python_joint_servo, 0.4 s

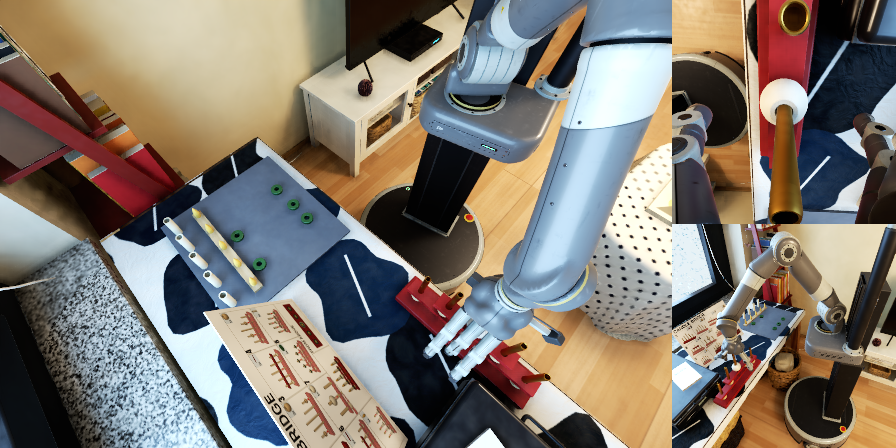R joints -29 33 -2 109 -10 43 27, 519 239 148, 0 0 -100, 98 -20 0, 148, tips 0 -87 177, 30 124 158, 0 85 179, -30 124 157. Torso joints 786. Base. Camera 792 99 831, -39 -30 -87, -55 83 -4
arm.servo_j([-0.505, 0.582, -0.031, 1.910, -0.172, 0.753, 0.464])
arm.gripper.move(0.148)
arm.move_thumb(0.000, -0.087, 0.177)
arm.move_index(0.030, 0.124, 0.158)
arm.move_middle(0.000, 0.085, 0.179)
arm.move_ring(-0.030, 0.124, 0.157)
torso.move(0.786)
base.move(0.000, 0.000, 0.000)

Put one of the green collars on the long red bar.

arm.servo_j([-0.291, 0.488, -0.027, 2.089, -0.133, 0.651, 0.260])
arm.gripper.move(0.118)
arm.move_thumb(0.000, -0.073, 0.176)
arm.move_index(0.030, 0.125, 0.157)
arm.move_middle(0.000, 0.066, 0.178)
arm.move_ring(-0.030, 0.124, 0.156)
